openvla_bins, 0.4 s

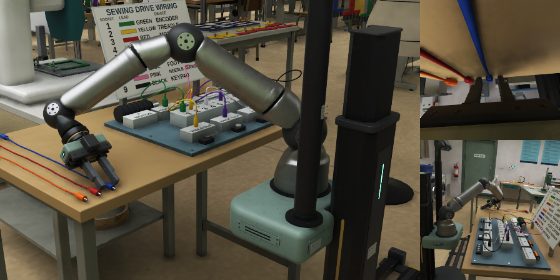R -243 98 1245, 60 73 -32, 67 -25 70, 31. Base. Camera 539, 1 -94 -34

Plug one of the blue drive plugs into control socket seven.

128 128 128 128 128 128 13 128 128 128
